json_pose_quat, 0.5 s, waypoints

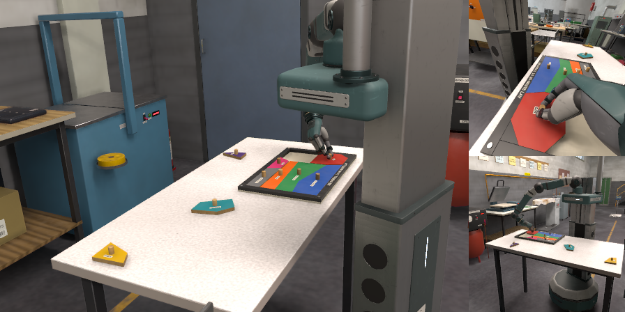R 342 -310 836, -54 -12 -83, -17 98 -2, 2, tips 16 34 125, 16 58 126, 6 45 63. Base. Camera -569 985 1369, 70 -64 -32, -69 -72 -5
{"arm": {"position": [0.342, -0.310, 0.836], "rotation": [0.288, 0.080, -0.954, 0.036], "gripper": 0.002, "thumb": [0.016, 0.034, 0.125], "index": [0.016, 0.058, 0.126], "middle": [0.006, 0.045, 0.063]}, "base": [0.000, 0.000, 0.000]}

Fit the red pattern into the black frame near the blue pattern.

{"arm": {"rotation": [0.295, 0.080, -0.951, 0.038], "gripper": 0.015, "thumb": [0.016, 0.023, 0.125], "index": [0.015, 0.069, 0.126], "middle": [0.006, 0.045, 0.065]}, "base": [0.001, 0.000, 0.000]}
